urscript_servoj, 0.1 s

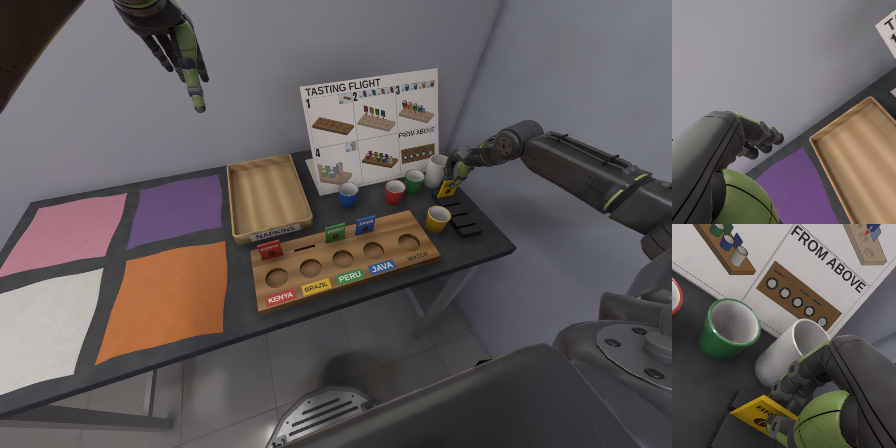R joints 54 75 -59 82 74 -49 13, 525 -510 69, -1 0 -100, 100 -8 -1, 0, tips 15 40 124, 24 55 125, 6 55 125, -9 40 58, -21 40 53. L joints 102 15 -65 73 62 -99 51, 588 51 372, 0 0 -100, -100 0 0, 96, tips 15 12 123, 21 -106 124, 4 -106 125, -13 -107 122, -28 -104 102. Torso joints 438. Base. Head -18 50. Camera 97 -27 553, 61 -20 -77, -31 -95 0
servoj([0.9486, 1.3089, -1.0374, 1.4356, 1.2917, -0.8482, 0.2246]) # right
rq_move(255) # right
set_thumb([0.015, 0.040, 0.124]) # right
set_index([0.024, 0.055, 0.125]) # right
set_middle([0.006, 0.055, 0.125]) # right
set_ring([-0.009, 0.040, 0.058]) # right
set_little([-0.021, 0.040, 0.053]) # right
servoj([1.7884, 0.2570, -1.1421, 1.2681, 1.0772, -1.7201, 0.8832]) # left
rq_move(0) # left
set_thumb([0.015, 0.012, 0.123]) # left
set_index([0.021, -0.106, 0.124]) # left
set_middle([0.004, -0.106, 0.125]) # left
set_ring([-0.013, -0.107, 0.122]) # left
set_little([-0.028, -0.104, 0.102]) # left
set_torso([0.438])
set_base([0.000, 0.000, 0.0000])
set_head([-0.3140, 0.8714])

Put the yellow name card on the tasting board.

servoj([0.9695, 1.3160, -1.0242, 1.4439, 1.2992, -0.8827, 0.2188]) # right
set_thumb([0.017, 0.057, 0.117]) # right
set_index([0.022, 0.046, 0.122]) # right
set_middle([0.006, 0.047, 0.121]) # right
set_ring([-0.010, 0.041, 0.057]) # right
set_little([-0.021, 0.041, 0.051]) # right
servoj([1.7884, 0.2576, -1.1419, 1.2690, 1.0773, -1.7204, 0.8835]) # left
